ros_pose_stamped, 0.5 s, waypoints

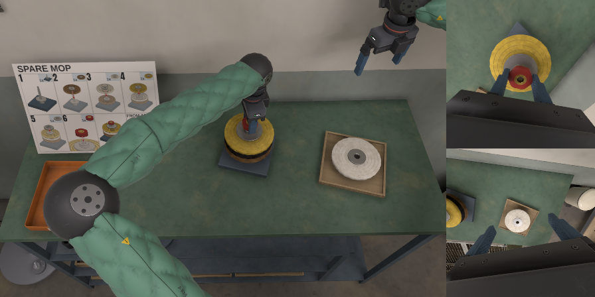R 715 -302 311, 0 0 -100, 0 -100 0, 110. L 752 50 170, 0 0 -100, 99 -14 0, 46. Camera 196 329 1007, 50 -18 -85, -35 -94 -1
right_pose: {position: {x: 0.7154, y: -0.3022, z: 0.3109}, orientation: {x: -1.000, y: 0.000, z: 0.001, w: 0.000}}
right_gripper: {position: 0.1100}
left_pose: {position: {x: 0.7515, y: 0.0503, z: 0.1696}, orientation: {x: -0.754, y: -0.657, z: -0.001, w: 0.002}}
left_gripper: {position: 0.0455}

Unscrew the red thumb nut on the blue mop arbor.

right_pose: {position: {x: 0.7154, y: -0.3024, z: 0.3108}, orientation: {x: -1.000, y: 0.000, z: 0.001, w: 0.000}}
left_pose: {position: {x: 0.7506, y: 0.0503, z: 0.1734}, orientation: {x: -0.752, y: -0.659, z: -0.001, w: 0.002}}
left_gripper: {position: 0.0565}
